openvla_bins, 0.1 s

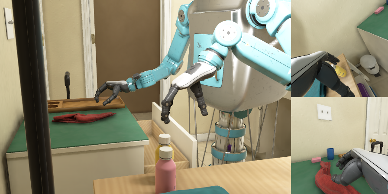R -191 16 1295, -56 74 -37, -81 -40 43, 28, tips 15 25 124, 21 68 126, 4 69 125. L 103 45 777, 1 97 23, 92 -10 38, 96, tips 15 12 123, 21 -106 124, 4 -106 125. Base. Camera 1185, -1 -97 -23

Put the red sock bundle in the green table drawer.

125 128 125 145 113 118 95 128 128 128 128 128 128 128 128 128 128 128 128 128 128 128 255 128 128 128 128 128 128 128 128 128 128 128 128
